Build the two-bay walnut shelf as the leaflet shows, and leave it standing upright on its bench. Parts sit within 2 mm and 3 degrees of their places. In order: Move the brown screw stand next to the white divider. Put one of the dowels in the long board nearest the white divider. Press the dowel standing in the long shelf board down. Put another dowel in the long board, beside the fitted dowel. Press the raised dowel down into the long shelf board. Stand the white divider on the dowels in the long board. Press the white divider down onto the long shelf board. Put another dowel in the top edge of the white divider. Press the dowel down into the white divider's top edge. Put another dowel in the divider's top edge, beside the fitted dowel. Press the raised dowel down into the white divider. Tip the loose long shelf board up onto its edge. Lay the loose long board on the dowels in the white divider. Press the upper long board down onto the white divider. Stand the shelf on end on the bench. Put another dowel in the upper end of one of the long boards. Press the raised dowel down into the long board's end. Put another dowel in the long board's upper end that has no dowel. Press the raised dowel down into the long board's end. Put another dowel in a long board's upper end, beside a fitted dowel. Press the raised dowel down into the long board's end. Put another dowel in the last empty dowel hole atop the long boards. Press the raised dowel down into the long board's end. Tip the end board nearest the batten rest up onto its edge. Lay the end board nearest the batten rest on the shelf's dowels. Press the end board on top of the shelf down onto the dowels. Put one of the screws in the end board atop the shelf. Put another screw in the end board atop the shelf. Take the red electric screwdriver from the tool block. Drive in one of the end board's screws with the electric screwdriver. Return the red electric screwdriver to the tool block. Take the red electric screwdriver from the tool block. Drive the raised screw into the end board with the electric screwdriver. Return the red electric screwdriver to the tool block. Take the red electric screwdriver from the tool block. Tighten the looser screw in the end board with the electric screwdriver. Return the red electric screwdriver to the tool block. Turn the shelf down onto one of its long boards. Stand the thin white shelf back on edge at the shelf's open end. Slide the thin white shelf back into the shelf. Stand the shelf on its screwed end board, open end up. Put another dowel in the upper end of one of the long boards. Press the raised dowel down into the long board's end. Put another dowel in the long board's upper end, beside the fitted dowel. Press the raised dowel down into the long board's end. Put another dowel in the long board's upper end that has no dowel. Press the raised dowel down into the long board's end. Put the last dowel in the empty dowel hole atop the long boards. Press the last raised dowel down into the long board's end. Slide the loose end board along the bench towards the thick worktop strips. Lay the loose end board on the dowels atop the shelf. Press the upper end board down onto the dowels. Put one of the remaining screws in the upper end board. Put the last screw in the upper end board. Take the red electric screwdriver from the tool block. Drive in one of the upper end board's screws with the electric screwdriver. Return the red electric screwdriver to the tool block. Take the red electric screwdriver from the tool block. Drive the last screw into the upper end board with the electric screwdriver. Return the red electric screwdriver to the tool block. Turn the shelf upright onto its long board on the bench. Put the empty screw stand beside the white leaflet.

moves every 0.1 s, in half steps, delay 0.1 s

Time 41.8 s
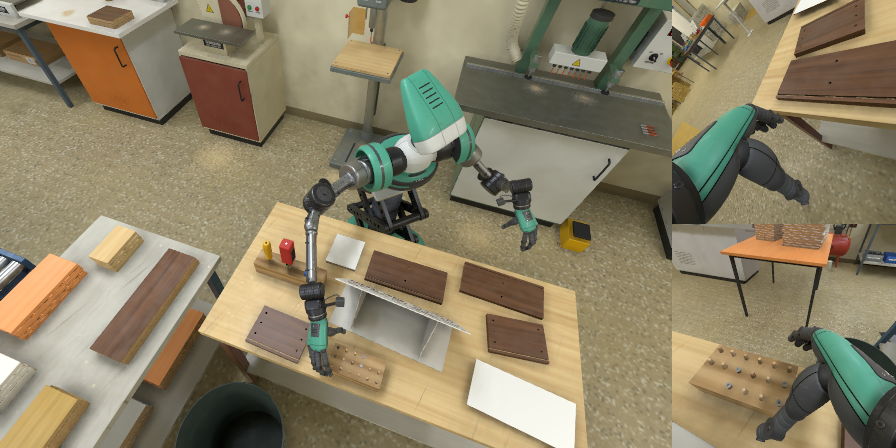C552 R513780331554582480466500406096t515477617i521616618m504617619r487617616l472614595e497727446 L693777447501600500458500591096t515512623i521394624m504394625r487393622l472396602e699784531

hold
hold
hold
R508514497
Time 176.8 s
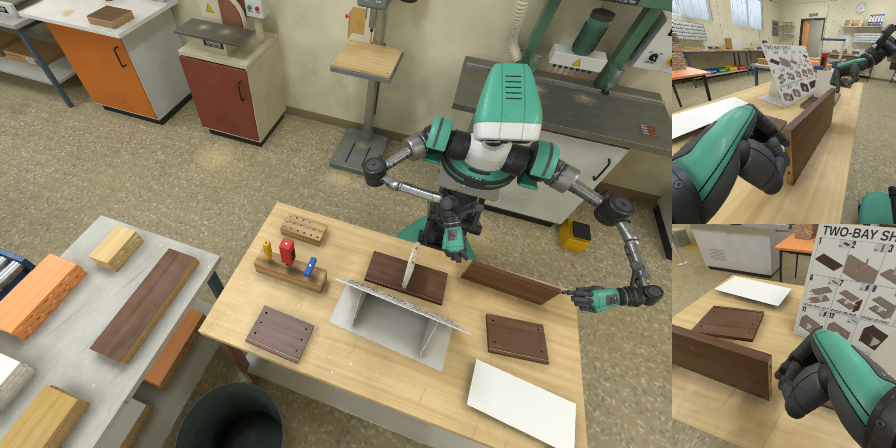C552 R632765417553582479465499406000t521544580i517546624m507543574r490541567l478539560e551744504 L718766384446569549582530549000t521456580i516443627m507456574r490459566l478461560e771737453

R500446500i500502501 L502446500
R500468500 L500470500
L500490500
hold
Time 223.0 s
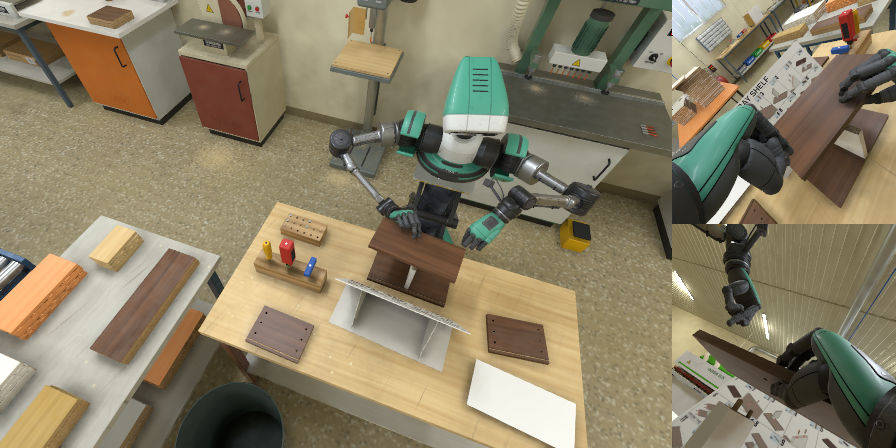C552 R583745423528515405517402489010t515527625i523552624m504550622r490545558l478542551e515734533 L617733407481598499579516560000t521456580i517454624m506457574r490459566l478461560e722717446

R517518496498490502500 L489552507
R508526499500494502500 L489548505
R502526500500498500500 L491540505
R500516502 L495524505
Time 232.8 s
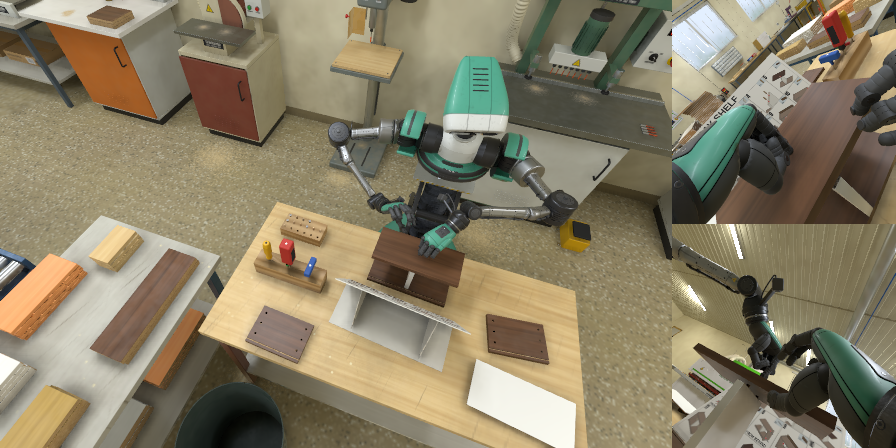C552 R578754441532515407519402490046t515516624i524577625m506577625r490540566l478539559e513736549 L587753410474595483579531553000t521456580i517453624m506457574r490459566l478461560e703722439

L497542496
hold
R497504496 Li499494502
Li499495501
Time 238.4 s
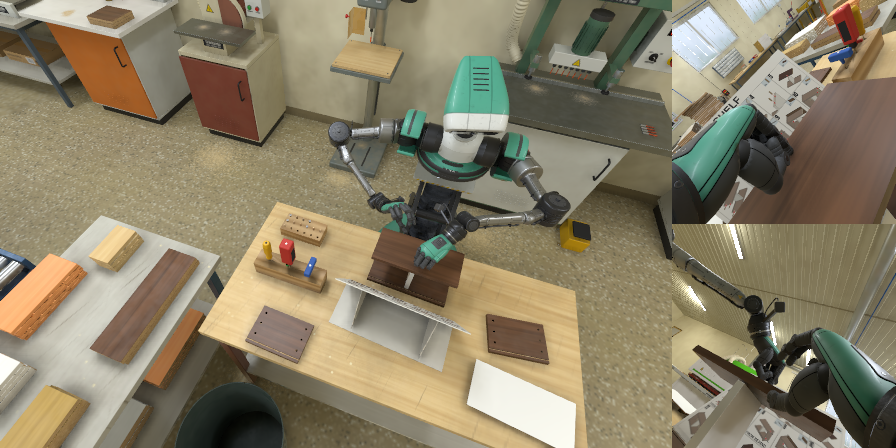C552 R578754442532515407519402491046t515516624i524577625m506577625r490540566l478539559e513735550 L582754400473595483579532553000t521456580i518454624m506457574r490459566l478461560e696723438

R487498520 L505488509i498492502
R491496523 L513472526i498492502
R498496518 L520464547i500500501
R501498508 L526472560498500502500i500500501
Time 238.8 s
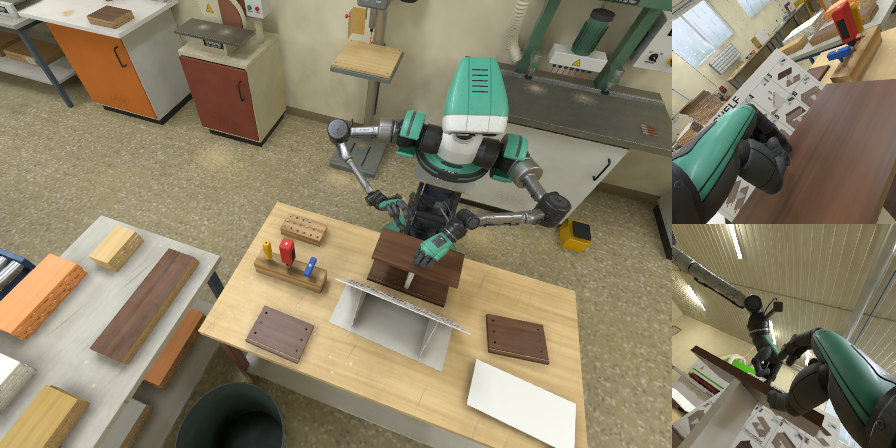C552 R575753446532515407518402490046t515516624i524577625m506577625r490540566l478539559e513735557 L583750403475596484579529554000t521456580i516446626m506457574r490459566l478461560e699721439

L525486568498498502500i501506499
L523498568500498502500i501505499
L520500561500498502500
L517500551
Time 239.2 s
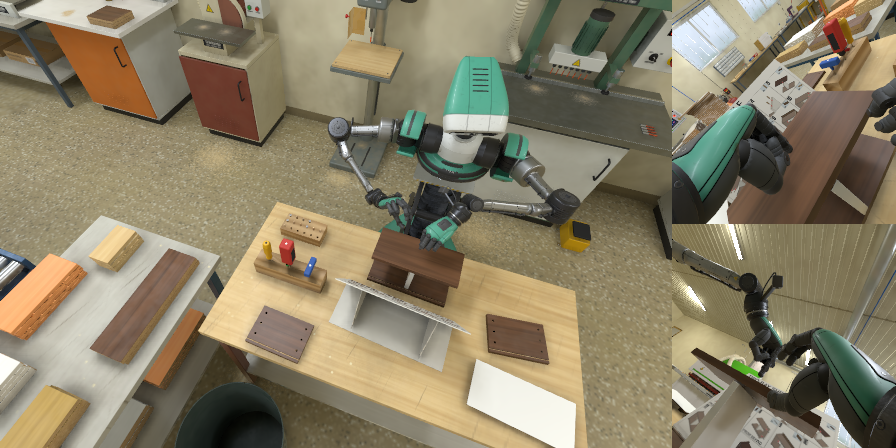C552 R576753446532515407518402490046t515516624i524577625m506577625r490540566l478539559e513735557 L588747417474595482578532554000t521456580i517452625m506457574r490459566l478461560e706720440

L510500532500500500500
hold
L500502500500500500500
hold
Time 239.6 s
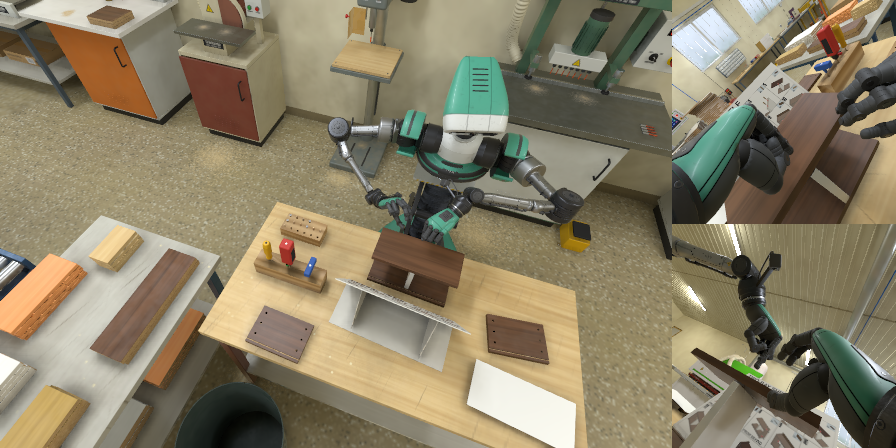C552 R576753446532515407518402490046t515516624i524577625m506577625r490540566l478539559e513735557 L590747422473594481577533554000t521456580i517453624m506457574r490459566l478461560e707720441

hold
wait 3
R502500502 L500502500
hold
hold
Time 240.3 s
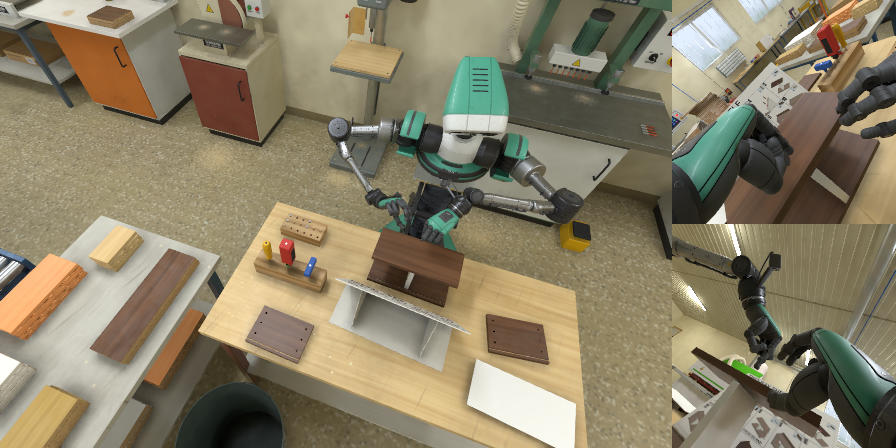C552 R576753446532515407518402490046t515516624i524577625m506577625r490540566l478539559e513735557 L590747422473594481577533554000t521456580i518453624m506457574r490459566l478461560e707720441

hold
Rt504503501i500504500m501501501
Rt530518498i501519499m501511502r500499505l500500501
Rt549540486i502540492m500539500r498509534l500500514
Rt548558468i503556475m499560488r494552553l493523541
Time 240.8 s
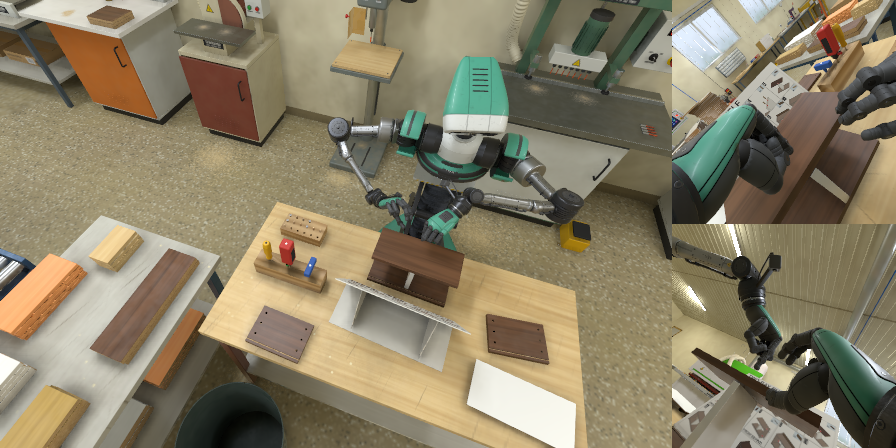C552 R576753446532515407518402490047t534525625i524589625m507584627r490539570l478539560e513735557 L590747422473594481577533554000t521456580i518453624m506457574r490459566l478461560e707720441

Rt519565456i502545474m498559477r492596530l483566536
Rt489553462i501524482m498537477r494588501l480580510
Rt486529479i500509491m499515487r499550482l487555489
Rt494509493i498499501m499503497r501513491
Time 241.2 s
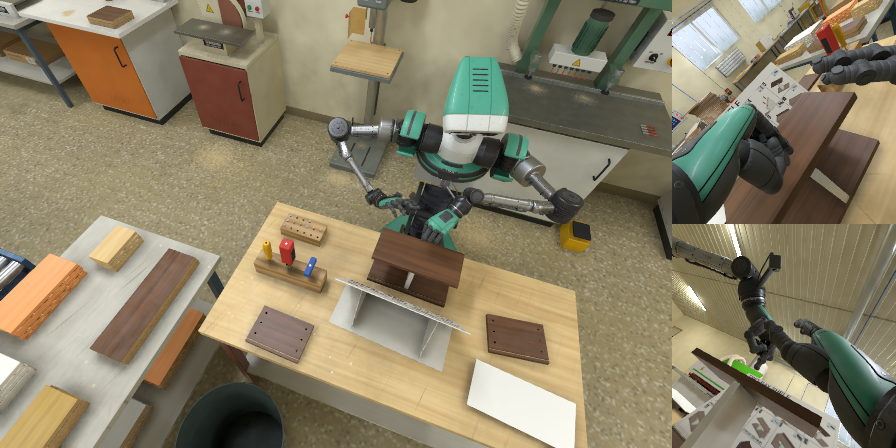C552 R576753446532515407518402490033t563598578i527641600m505650605r482632609l460609597e513735557 L590747422473594481577533554000t521456580i518453624m506457574r490459566l478461560e707720441

Rt499492506i493478518m499478516r501494504l500501499
Rt494478513i490445530m499430520r502454516l502484509
Rt482465512i493419522m501401487r505414495l511442508
Rt470457501i497429507m503420457r507416458l516426478
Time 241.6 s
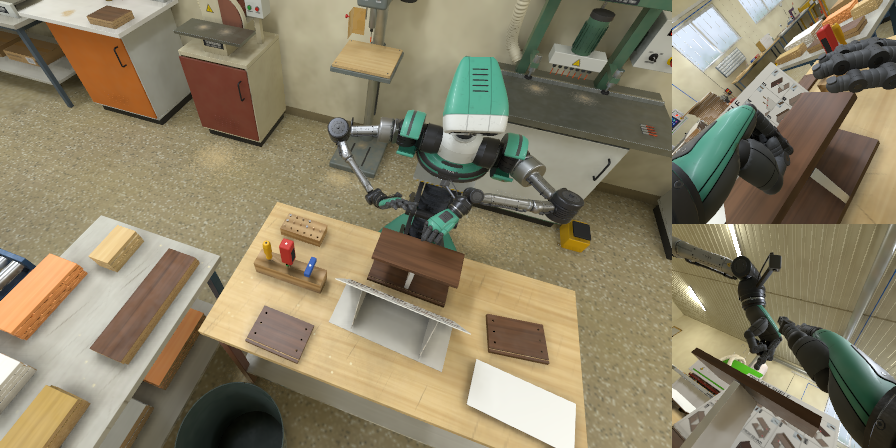C552 R576753446532515407518402490002t555588586i518606624m503603626r484608618l461606598e513735557 L590748422473594481577533554000t521456580i518453624m506457574r490459566l478461560e707720441

Rt472465493i501459497m502463456r505452451l513446461
Ri501486497l509479465
Rt490489496m500498493r500499492l504498487
Ri500497499m500500495r500500494l501500495
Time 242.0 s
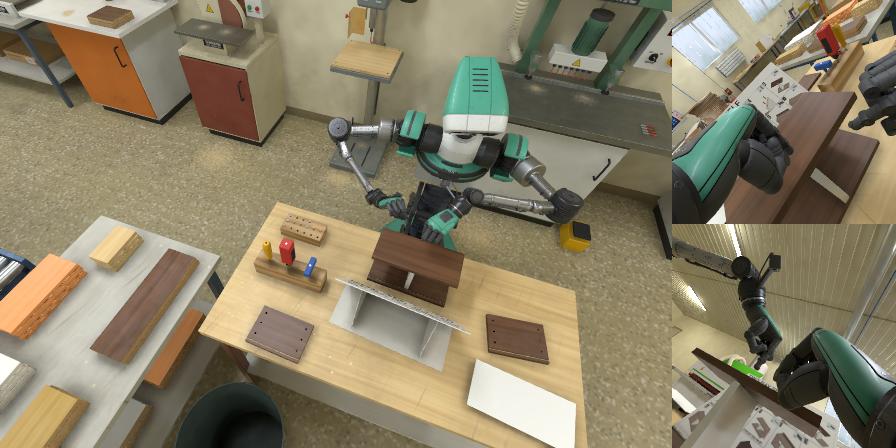C552 R576753446532515407518402490000t525548582i517550625m506544579r490540571l477538564e513735557 L590748422473594481577533554000t521456580i518453624m506457574r490459566l478461560e707720441

R502484498497500504500t497497499i500497499l500501496
R507458493497498508500l500500497
R512428487494498511500i500499500
R516404484492498515500
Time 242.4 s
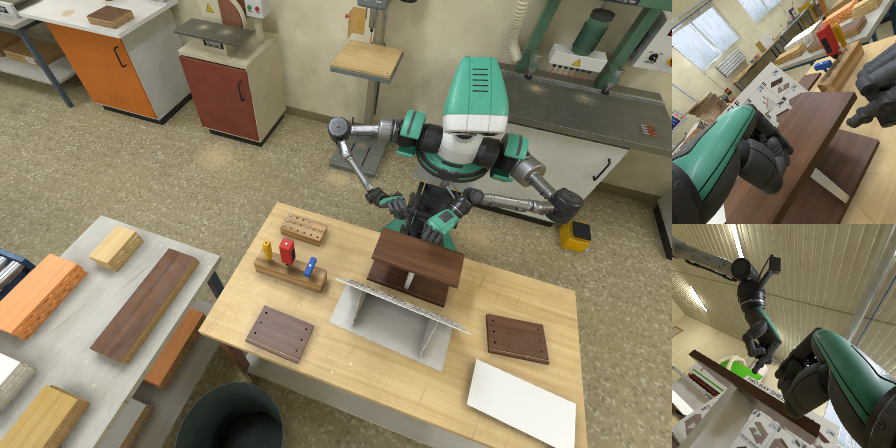C552 R577747445532515407522403492000t521544580i517547624m506544575r490540566l478539560e514734558 L590748422473594481577533554000t521456580i517453624m506457574r490459566l478461560e707720441

R518390482491498519500i500501500
R517386480491498519500
R519386480491498519500e498474486
R519386480492498517500i500502501e496466481
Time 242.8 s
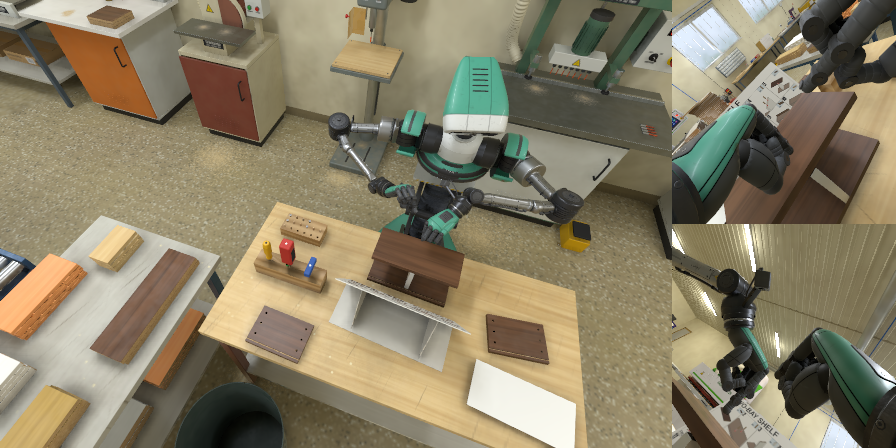C552 R580724441532514406535406498000t521544580i518546624m506544574r490540566l478539560e513729557 L590748422473594481577533554000t521456580i518453624m506457574r490459566l478461560e707720441

R518384482494500517500i500502501
R518384482496502518500
R519386478498502518500
R520388472500502516500
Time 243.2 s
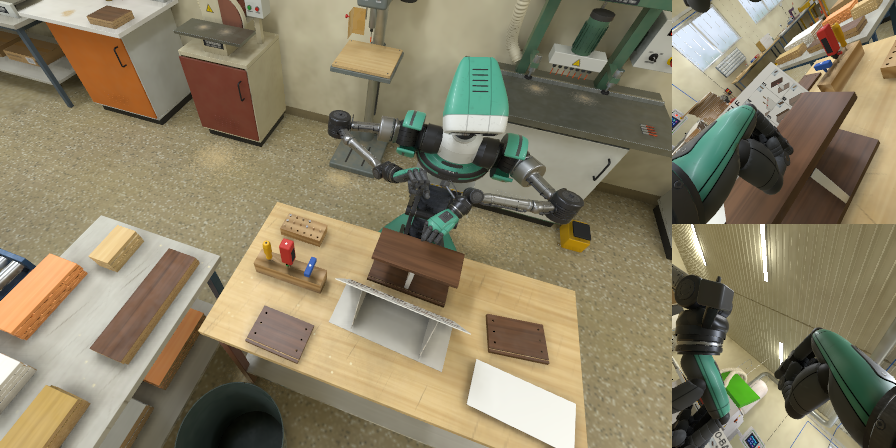C552 R584700437530515406547412501000t521544580i518548625m506544574r490540566l478539560e513721551 L590748422473594481577533554000t521456580i518453624m506457574r490459566l478461560e707720440

R521390462502504516500e512434453
R524394453506504517500e525410449
R529410437514506518500e539394447
R531434421522508519500
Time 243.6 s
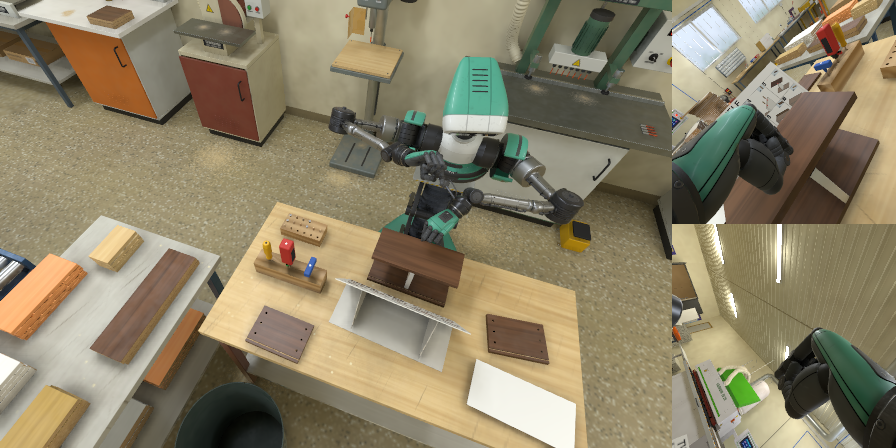C552 R589677428526522406558418497000t521544580i518548625m506544574r490540566l478539560e518704540 L590748422473594481577533554000t521456580i518453624m506457574r490459566l478461560e707720440

R527470417530508518500
R520506424534508515500
R512542439537508511500
R504568454537508507500
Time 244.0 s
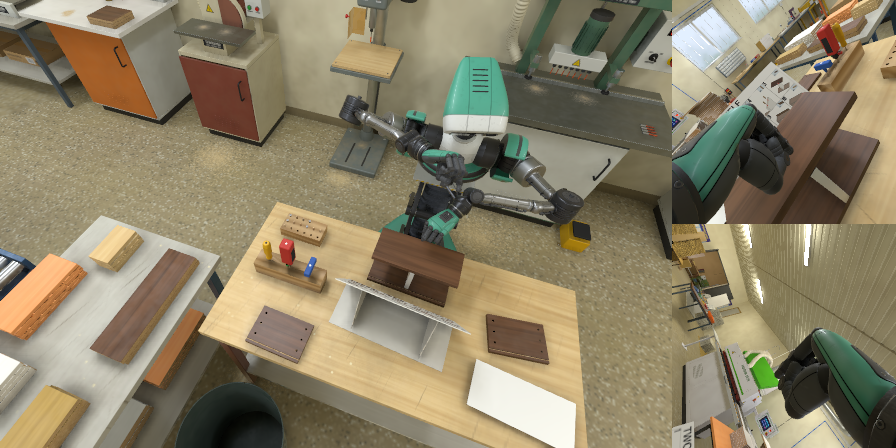C552 R595674412518545413567429477000t521544580i518548625m506544574r490540566l478539560e530688529 L590748422473594481577533554000t521456580i518453624m506457574r490459566l478461560e707720440

R494586469538506505500
R485600480538504505500e503506478
R478608485538502503500e495518479
R473610488538502501500e495520479
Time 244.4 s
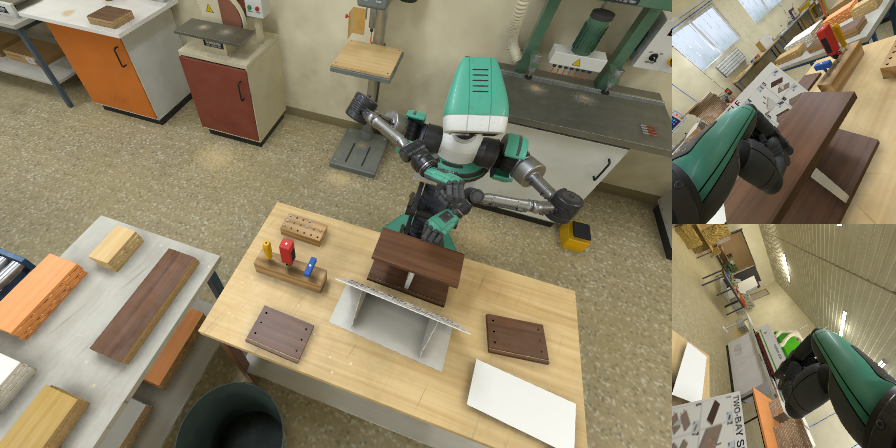C552 R593694407513568428568441457000t521544580i518548625m506544574r490540566l478539560e532687525 L590747422473594481577533554000t521456580i518453624m506457574r490459566l478461560e707720441

R475608491538502501500
R477604491538500503500
R477602491538498503500
R477600491538498501500
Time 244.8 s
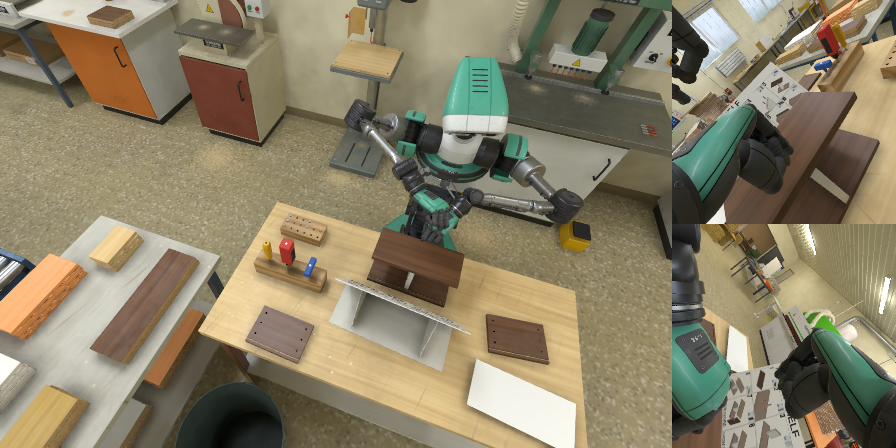C552 R588718405512585449568456442000t521544580i518548625m506544574r490540566l478539560e531692518 L590748422473594481577533554000t521456580i517453624m506457574r490459566l478461560e707720440

R477598489538500499500
R477598489538498499500
R481588491534498501500
R485570494528498500500
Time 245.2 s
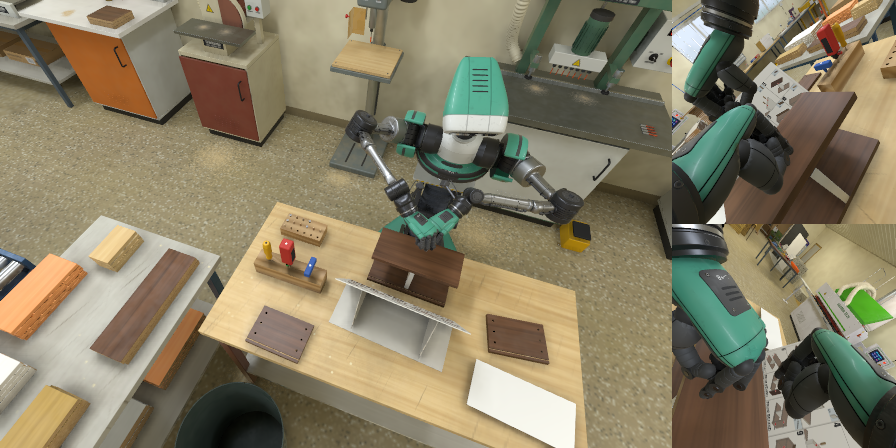C552 R583739404513596476569473433000t521544580i518548625m506544574r490540566l478539560e533699509 L590748422473594481577533554000t521456580i518453624m506457574r490459566l478461560e707720440

R490544497518498500500
R494518499508500501500
hold
hold
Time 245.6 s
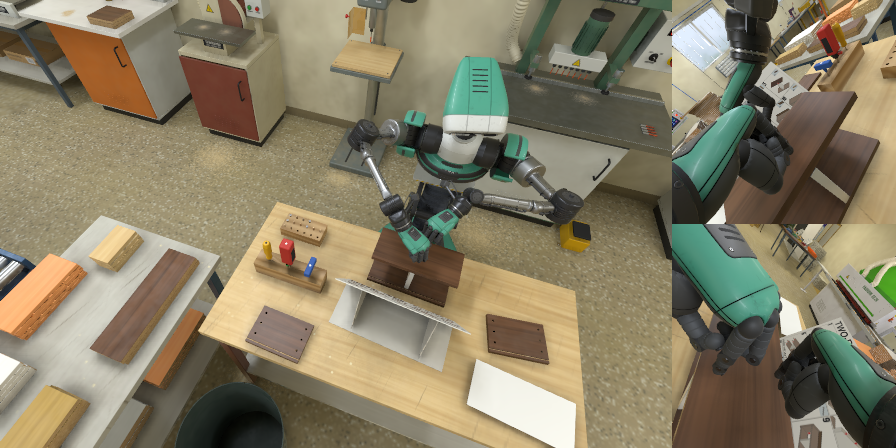C552 R581748404513598487569481431000t521544580i518548625m506544574r490540566l478539560e535701506 L590748422473594481577533554000t521456580i518453624m506457574r490459566l478461560e707720440

R502498500
hold
hold
R500498498
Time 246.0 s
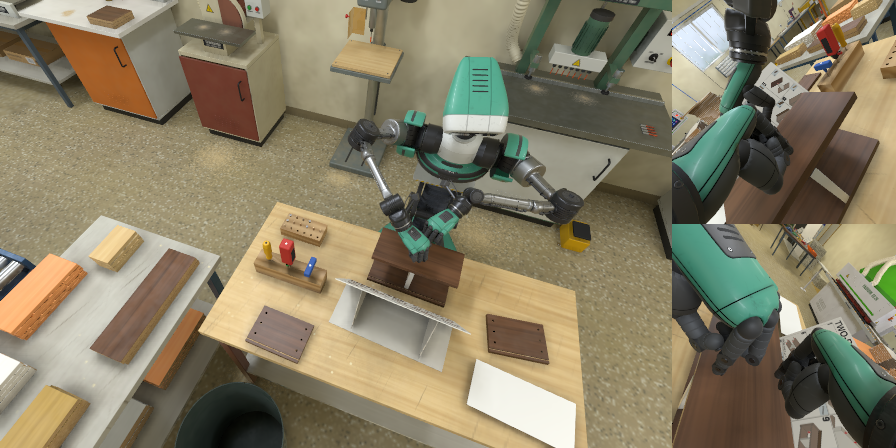C552 R581747404513598487569481431000t521544580i518548625m506544574r490540566l478539560e535701506 L590748422473594481577533554000t521456580i518453624m506457574r490459566l478461560e707720440

hold
hold
hold
R501518504 L504516499
R501534506 L506530499
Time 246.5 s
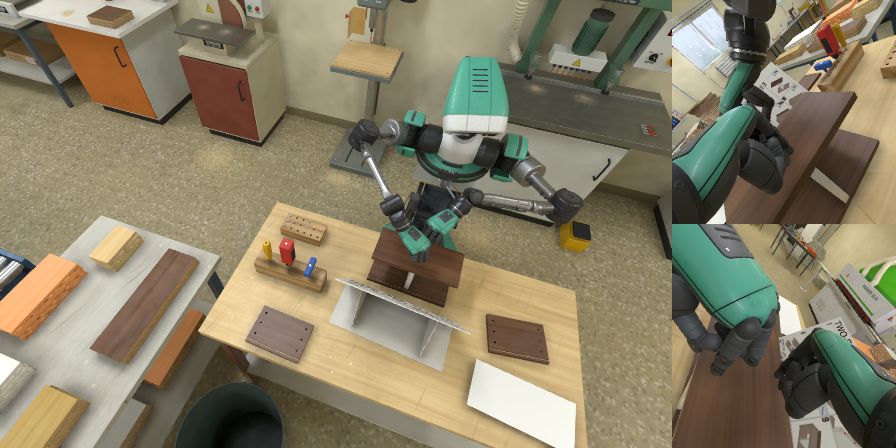C552 R581747404513598486569481431000t521544580i518548625m506544574r490540566l478539560e535701506 L590748422473594481577533554000t521456580i518453624m506457574r490459566l478461560e707721440

R500538502 L502534498
R498530500 L498528498e498504500
R498526498 L499522496
R498528498 L499522496
